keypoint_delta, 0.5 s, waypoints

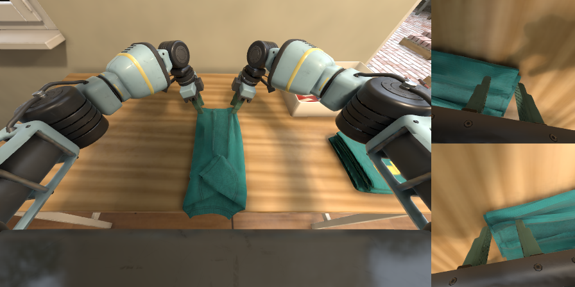R 75 397 463, -31 95 0, 0 0 -100, 41. L -61 397 463, 30 95 0, 1 0 100, 40. Base. Head 0 55. Camera 1239, 0 82 57, 100 0 0

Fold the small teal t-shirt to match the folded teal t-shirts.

R498520500498500494498499503 L505519499500500501501500501 B500500500 E500500
